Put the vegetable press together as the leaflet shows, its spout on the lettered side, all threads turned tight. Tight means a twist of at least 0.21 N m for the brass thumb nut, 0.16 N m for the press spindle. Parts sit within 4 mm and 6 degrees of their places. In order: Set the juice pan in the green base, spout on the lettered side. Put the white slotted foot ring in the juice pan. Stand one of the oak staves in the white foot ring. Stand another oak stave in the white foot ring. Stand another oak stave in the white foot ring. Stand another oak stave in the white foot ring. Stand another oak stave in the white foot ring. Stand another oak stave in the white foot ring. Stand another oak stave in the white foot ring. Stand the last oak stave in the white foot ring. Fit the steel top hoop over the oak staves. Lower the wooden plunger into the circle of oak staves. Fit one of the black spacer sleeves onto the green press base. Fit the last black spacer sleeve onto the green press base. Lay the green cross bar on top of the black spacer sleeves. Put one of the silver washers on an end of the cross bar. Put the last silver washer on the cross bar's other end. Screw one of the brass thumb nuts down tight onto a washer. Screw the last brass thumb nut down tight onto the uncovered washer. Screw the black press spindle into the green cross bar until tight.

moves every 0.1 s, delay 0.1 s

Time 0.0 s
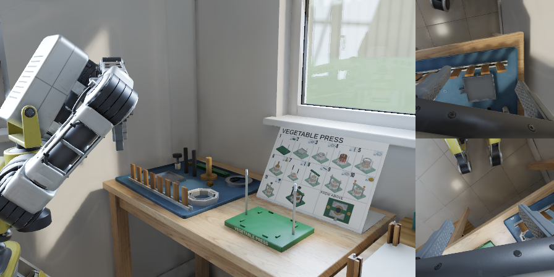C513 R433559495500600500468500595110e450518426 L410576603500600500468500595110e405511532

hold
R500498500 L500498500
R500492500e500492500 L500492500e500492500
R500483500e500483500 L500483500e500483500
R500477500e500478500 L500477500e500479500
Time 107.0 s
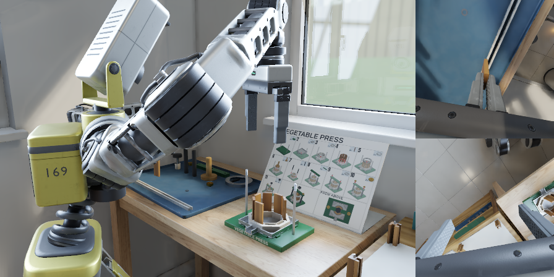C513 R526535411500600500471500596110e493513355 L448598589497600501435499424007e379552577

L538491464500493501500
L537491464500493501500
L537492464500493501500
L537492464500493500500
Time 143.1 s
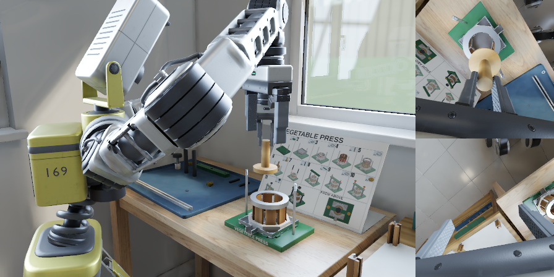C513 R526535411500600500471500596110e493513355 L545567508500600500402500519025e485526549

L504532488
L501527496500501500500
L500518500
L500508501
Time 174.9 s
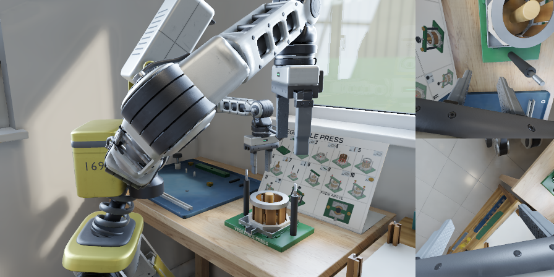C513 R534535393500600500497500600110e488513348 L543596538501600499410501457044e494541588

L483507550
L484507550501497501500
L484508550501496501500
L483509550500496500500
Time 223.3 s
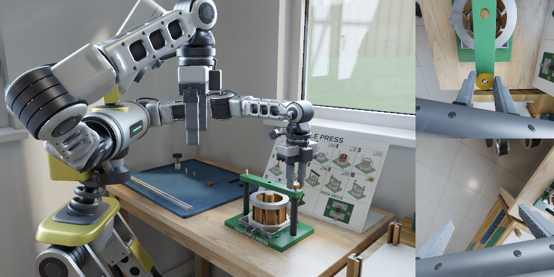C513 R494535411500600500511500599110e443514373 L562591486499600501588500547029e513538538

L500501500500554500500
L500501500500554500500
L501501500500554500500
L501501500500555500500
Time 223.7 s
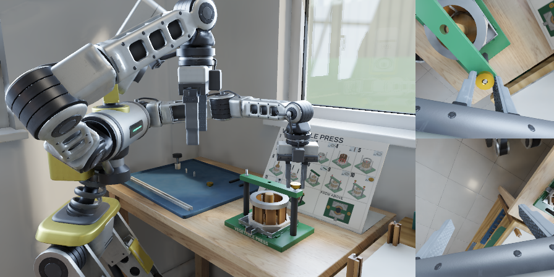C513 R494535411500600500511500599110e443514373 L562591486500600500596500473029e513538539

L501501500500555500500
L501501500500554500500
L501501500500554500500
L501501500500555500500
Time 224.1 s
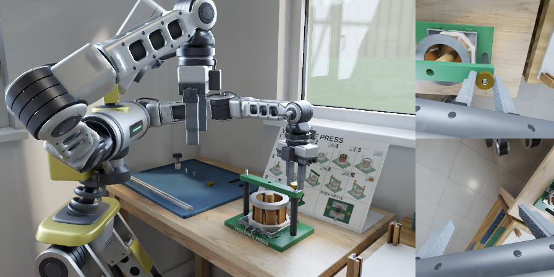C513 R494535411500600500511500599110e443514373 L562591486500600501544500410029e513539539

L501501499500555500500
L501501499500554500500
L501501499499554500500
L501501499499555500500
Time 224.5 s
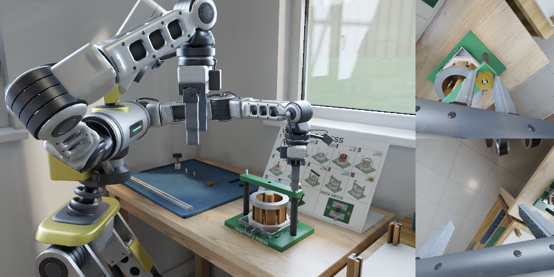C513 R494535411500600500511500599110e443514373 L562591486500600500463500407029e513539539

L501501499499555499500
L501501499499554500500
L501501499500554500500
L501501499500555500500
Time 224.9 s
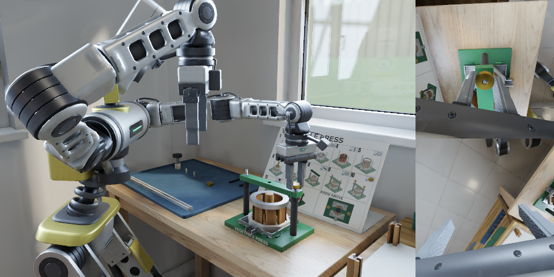C513 R494535411500600500511500599110e443514373 L562591487500600499406500465029e513540540

L501501499500555500500
L500501499500554500500
L500501499499554500500
L500500499499555500500
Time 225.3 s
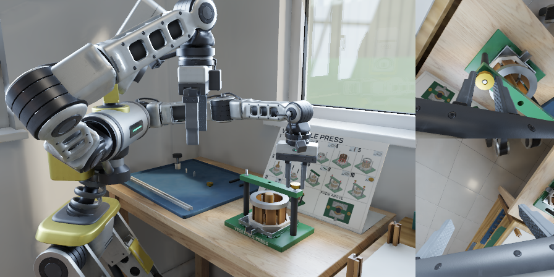C513 R494535411500600500511500599110e443514373 L562591487500600500411500546029e513540540

L500500499500555500500
L500500499500554500500
L500500499500554500500
L500500499500555500500
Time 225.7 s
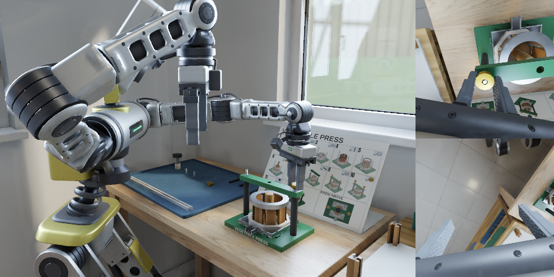C513 R494535411500600500511500599110e443514373 L562591486499600500474500597029e513541539

L500500499500555500500
L500500499500551500500
L500500500500531500500
L500500500500511500500
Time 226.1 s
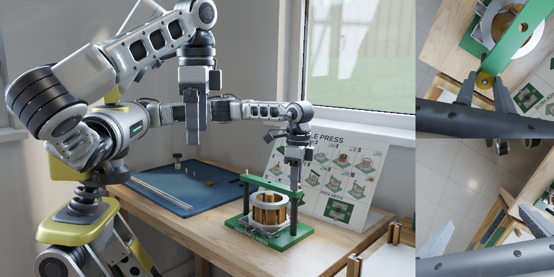C513 R494535411500600500511500599110e443514373 L562591486499600500553500585029e513541539

hold
hold
L500500500500499500510
L500500500500499500509
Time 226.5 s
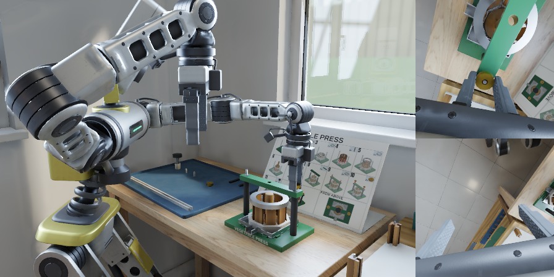C513 R494535411500600500511500599110e443514373 L562591486499600500561500579029e513541539

L500500500500500500500
hold
L500500500500496500500
L500500500500477500500
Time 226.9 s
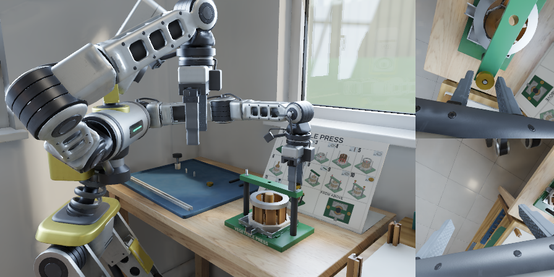C513 R494535411500600500511500599110e443514373 L562591486499600500560500580038e513541539

L500500500500456500500
L500500500500447500500
L500500500500446500500
L500500500500446500500
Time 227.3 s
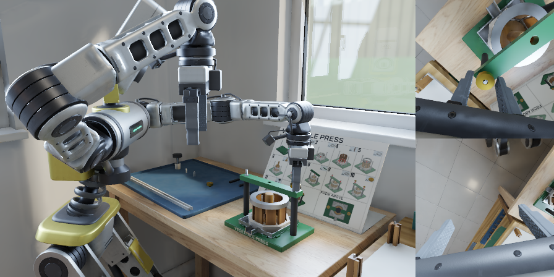C513 R494535411500600500511500599110e443514373 L562591486499600500509500600038e513541539

L500500500500446500500
L500500500500445500500
L500500500500445500500
L500500500500446500500
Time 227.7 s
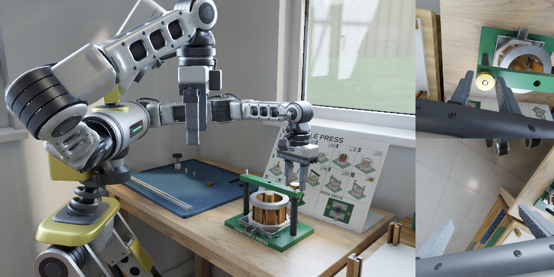C513 R494535411500600500511500599110e443514373 L562591486499600499432500574038e513541539

L500500500500446500500
L501500500500446500500
L501500500500445500500
L500500500500445500500
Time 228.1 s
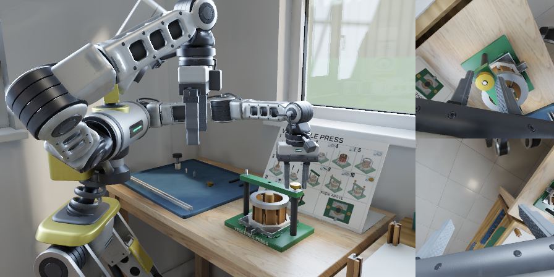C513 R494535411500600500511500599110e443514373 L562591486500600499400500500038e513540540

L500500500500446500500e500495500
L500500500500446500500
L500500500500446500500
L500501500500446500500
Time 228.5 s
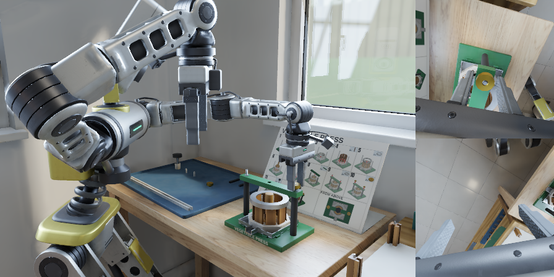C513 R494535411500600500511500599110e443514373 L562591486500600500433500425038e513539540

L500500500500445500500
L499500500500445500500
L500500500501446500500
L500500500501446500500
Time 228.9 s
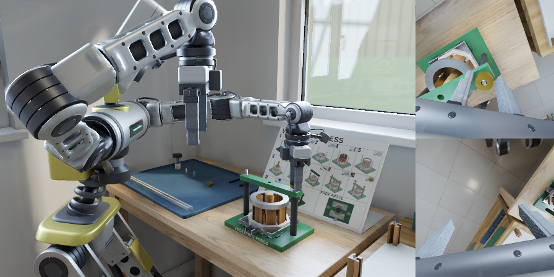C513 R494535411500600500511500599110e443514373 L562591486501600500511500401038e513539540

L500500500500446500500
L500500500500445500500
L500500500500445500500
L499500500500446500500
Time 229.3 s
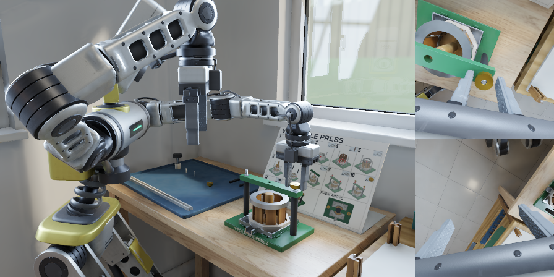C513 R494535411500600500511500599110e443514373 L562591486500600501581500441038e513538539

L500500500500446500500
L500500500500446500500
L500500500500449500500
L500499500500468500500
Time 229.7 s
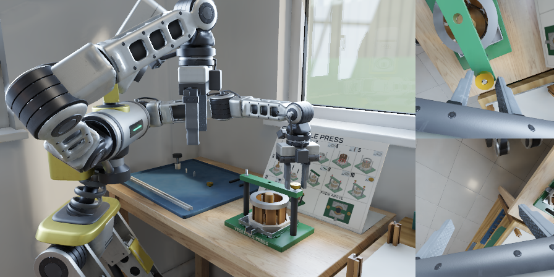C513 R494535411500600500511500599110e443514373 L562591486500600501598500520038e513538539

hold
L500500500
hold
L500501500500500500462
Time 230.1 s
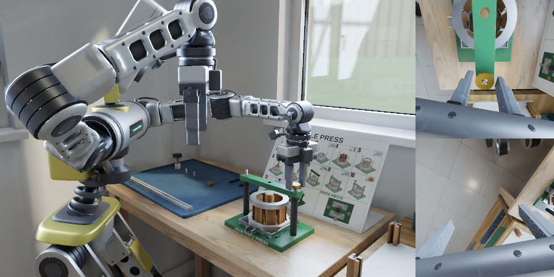C513 R494535411500600500511500599110e443514373 L562591486499600501588500547038e513537538

hold
L500500500
hold
L500500500500504500500
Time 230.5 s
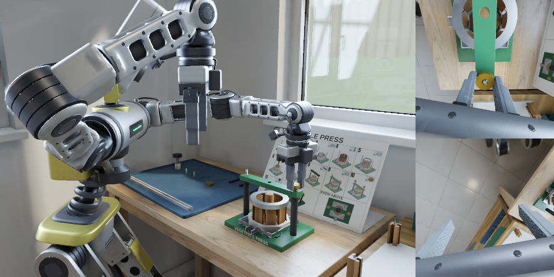C513 R494535411500600500511500599110e443514373 L562591486499600501588500547029e513538538

L500500500500523500500
L500500500500544500500
L500500500500553500500
L500500500500554500500
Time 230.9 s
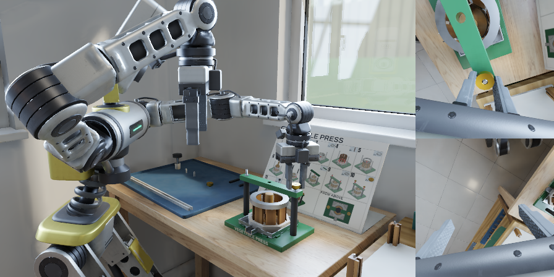C513 R494535411500600500511500599110e443514373 L562591486500600501600500503029e513538539

L501500500500554500500
L501500500500555500500
L501500500500555500500
L501500500500554500500
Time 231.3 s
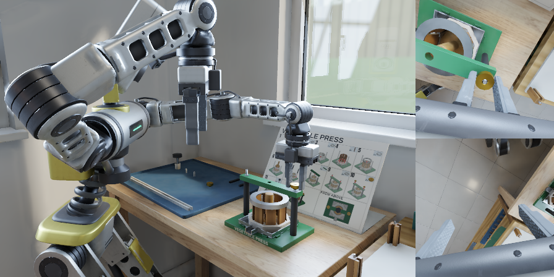C513 R494535411500600500511500599110e443514373 L562591486500600501569500428029e513538539

L501500500500554500500
L501500500500554500500
L501500500500555500500
L502500499500555500500
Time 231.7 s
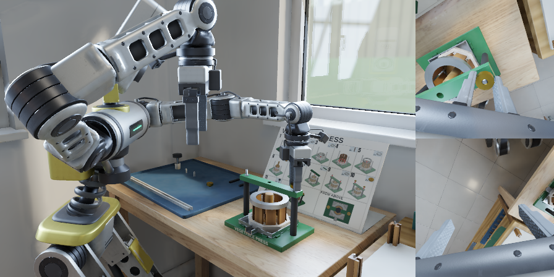C513 R494535411500600500511500599110e443514373 L561591486500600500494500400029e513539540

L502500499500554500500
L501500499499554499500
L501500499499555499500
L501500499500555500500
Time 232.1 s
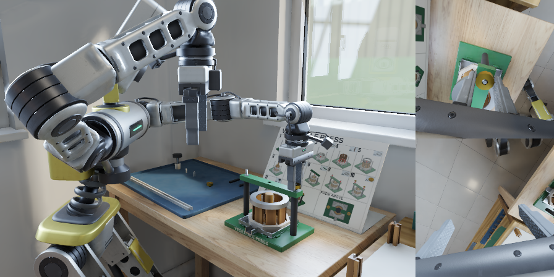C513 R494535411500600500511500599110e443514373 L562591487501600500422500438029e513539540

L501500498500554500500
L501500498500554500500
L501500498499555500500
L500500498499555500500
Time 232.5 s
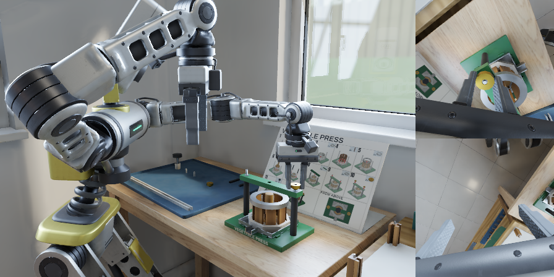C513 R494535411500600500511500599110e443514373 L562591487500600500401500516029e513540540

L500500498500554500500
L500500498500554500500
L500500498499555500500
L500500499500555500500
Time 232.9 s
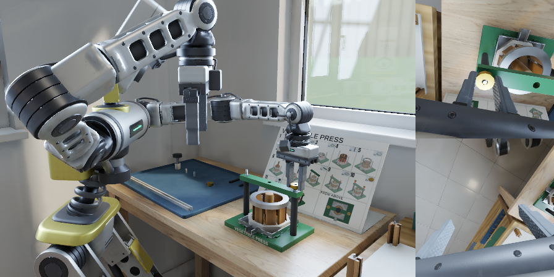C513 R494535411500600500511500599110e443514373 L562591486500600500445500584029e513540540

L500500499500555500500
L500500499500555500500
L500500499500554500500
L500500499500550501500
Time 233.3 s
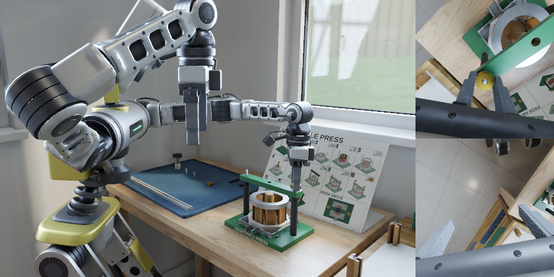C513 R494535411500600500511500599110e443514373 L562591486500600500526500597029e513541539

L500500500500532500500
hold
hold
hold
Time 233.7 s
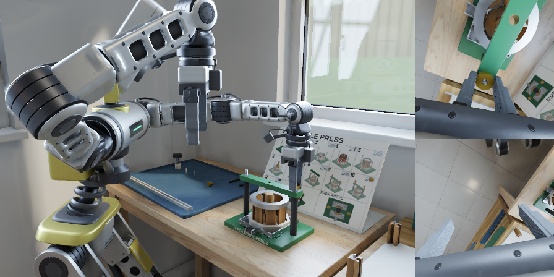C513 R494535411500600500511500599110e443514373 L562591486500600500560500580029e513541539

L500500500500500500510
L500500500500500500509
hold
hold
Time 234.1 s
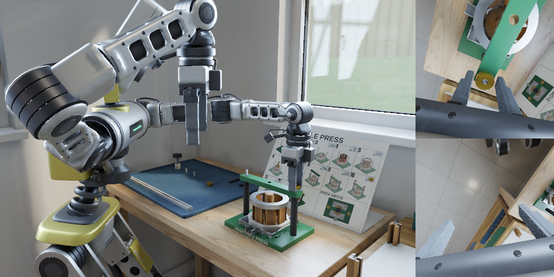C513 R494535411500600500511500599110e443514373 L562591486500600500560500580038e513541539

L500500500500487500500
L500500500500465500500
L500500500500451500500
L500500500500447500500
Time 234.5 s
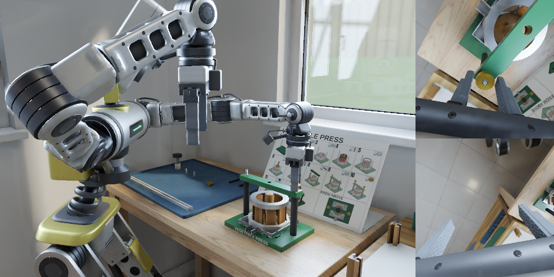C513 R494535411500600500511500599110e443514373 L562591486500600500529500596038e513541539

L500500500500445500500
L500500500500445500500
L500500500500446500500
L500500500500446500500
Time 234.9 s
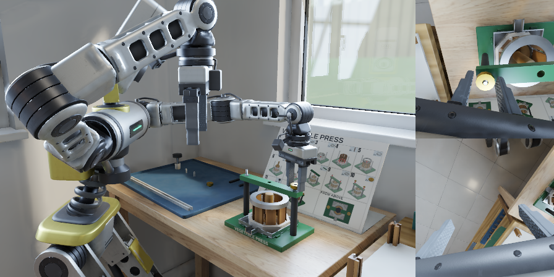C513 R494535411500600500511500599110e443514373 L562591486500600500449500586038e513541539

L500500500500445500500
L500500500500445500500
L500500500500446500500
L500500500500446500500
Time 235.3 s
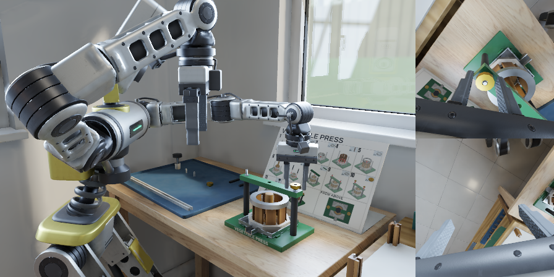C513 R494535411500600500511500599110e443514373 L562591486500600500402500520038e513540539

L500500500500446499500
L500500500500446499500
L500500500500445500500
L500499500499445500500
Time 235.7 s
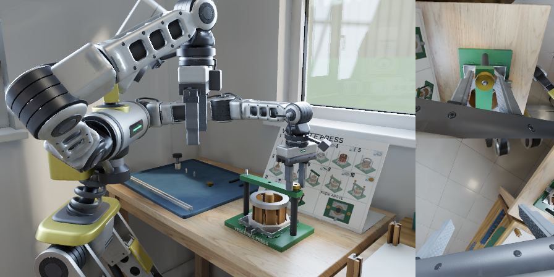C513 R494535411500600500511500599110e443514373 L562592486501600500419501441038e513540540

L500499499500446500500
L500500500500446500500
L500500500500446500500
L500500501500445500500
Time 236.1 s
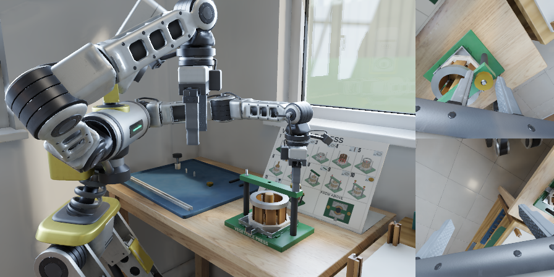C513 R494535411500600500511500599110e443514373 L562591486501600500490500401038e513540539

L500500500500445500500e499494499
L500500500500446500500
L500500500500446500500
L500500500500446500500
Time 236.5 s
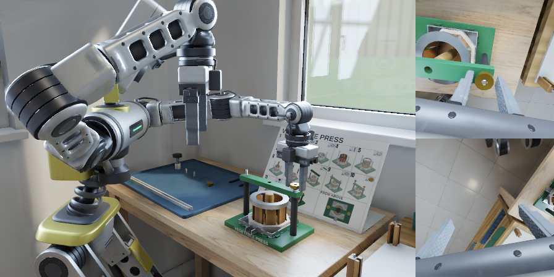C513 R494535411500600500511500599110e443514373 L562591486500600500567500426038e513538539

L500500500500445500500
L500500500500445500500
L500500500500446500500
L500500500500446500500
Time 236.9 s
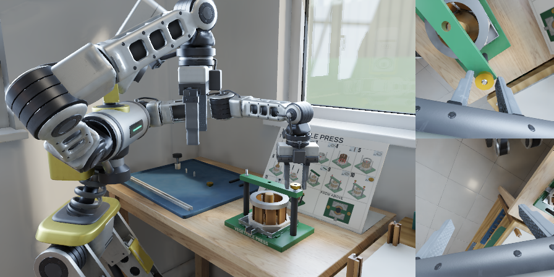C513 R494535411500600500511500599110e443514373 L562591486500600501600500500038e513538539

L500500500500458500500
L500500500500480500500
hold
hold
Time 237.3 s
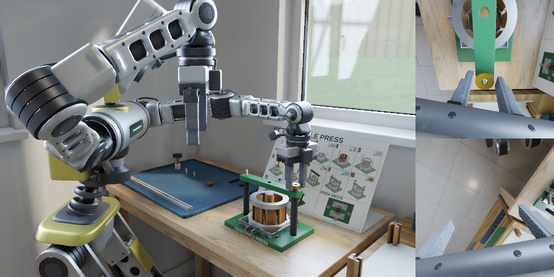C513 R494535411500600500511500599110e443514373 L562591486500600501588500547038e513537539

L500500500500500500462
hold
hold
hold
L500500500500504500500
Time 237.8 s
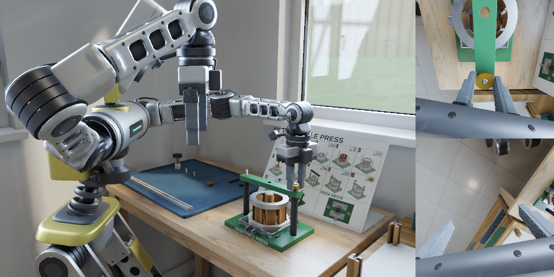C513 R494535411500600500511500599110e443514373 L562591486500600501588500547029e513537539

L500500500500524500500
L500500500500544500500
L500500500500552500500
L500500500500554500500
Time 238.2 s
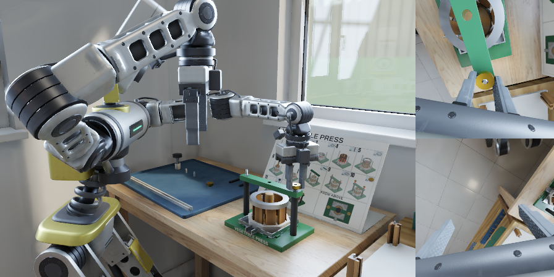C513 R494535411500600500511500599110e443514373 L562591486500600501599500514029e513538539

L501500500500555500500
L501500500500555500500
L501500500500554500500
L501500500500554500500
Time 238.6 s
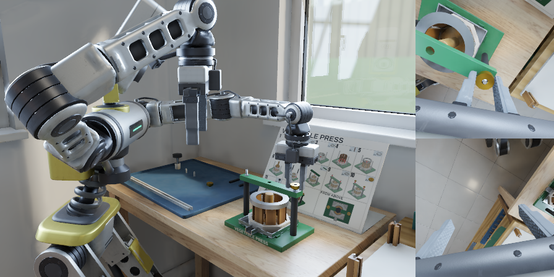C513 R494535411500600500511500599110e443514373 L562591486500600500577500436029e513538539

L501500500500555500500
L501500500500555500500
L502500500500554500500
L502500499500554499500
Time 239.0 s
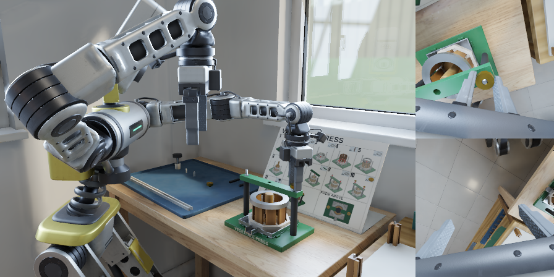C513 R494535411500600500511500599110e443514373 L561591486500600500504500400029e513539540

L502500499500554499500
L501500499500555499500
L501500499500555500500
L501500499500554500500
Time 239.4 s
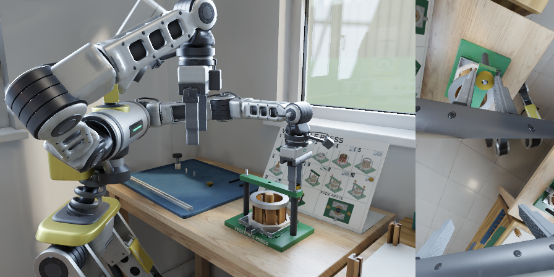C513 R494535411500600500511500599110e443514373 L562591486501600500429500430029e513539540

L501500499499554500500
L501500499499555500500
L501500499500555500500
L500500499500554500500
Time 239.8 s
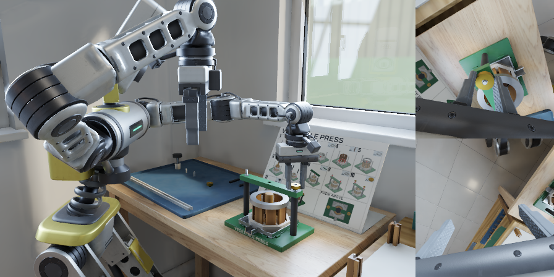C513 R494535411500600500511500599110e443514373 L562592486500600499400500506029e513540540

L500500499500554500500
L500500499500555500500
L500500499499555500500
L500500499500555500500
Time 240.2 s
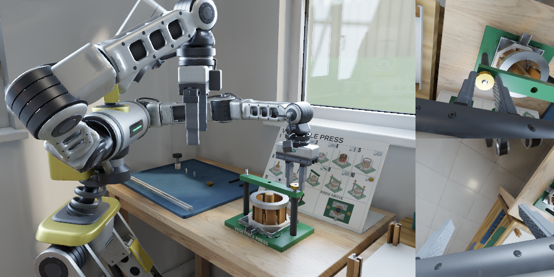C513 R494535411500600500511500599110e443514373 L562592486500600500437500578029e513540540

L500500499500554500500
L500500499500554500500
L500500499500555500500
L500500499500551500500
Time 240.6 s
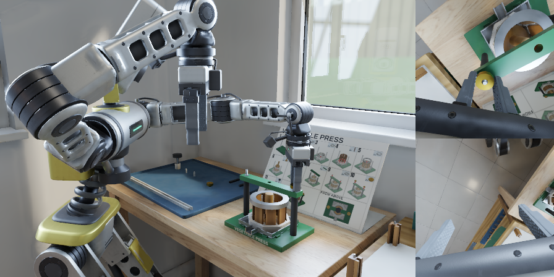C513 R494535411500600500511500599110e443514373 L562592486500600500515500599029e513541539

L500500499500531500500
L500500499500511500500
hold
hold
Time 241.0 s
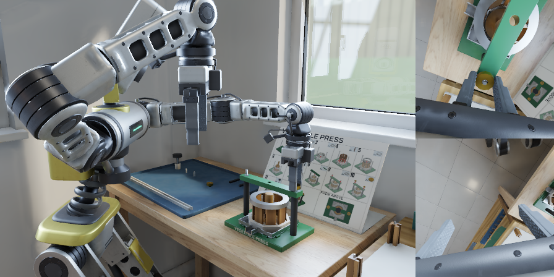C513 R494535411500600500511500599110e443514373 L562592486500600500560500580029e513541539

L500500499500500500510
L500500499500500500509
hold
hold
